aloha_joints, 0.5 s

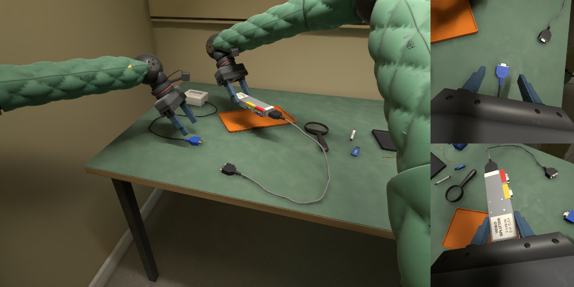R joints -55 145 36 79 133 -112 10, 776 -417 913, -68 -16 -71, -23 97 0, 50. L joints 99 15 -97 85 -51 69 -65, 749 -207 865, -34 -45 -83, -79 61 -1, 70. Torso joints 446. Camera 146 -38 1222, 75 -33 -57, -40 -92 0
[1.731, 0.254, -1.696, 1.480, -0.887, 1.202, -1.142, 0.64, -0.956, 2.524, 0.635, 1.378, 2.324, -1.961, 0.167, 0.45, 0.446]

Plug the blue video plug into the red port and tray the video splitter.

[1.718, 0.251, -1.701, 1.506, -0.889, 1.162, -1.111, 0.64, -0.960, 2.526, 0.634, 1.374, 2.324, -1.964, 0.164, 0.36, 0.447]
